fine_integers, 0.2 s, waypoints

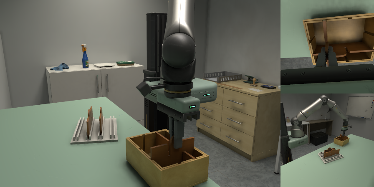R 548 -334 101, 0 0 -100, -100 -3 0, 5. Camera 997 -644 361, -88 42 -24, 43 90 -1
54770,-33412,10056,-22493,21924,-82,535

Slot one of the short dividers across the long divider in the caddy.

54770,-33390,8095,-22522,21946,57,0
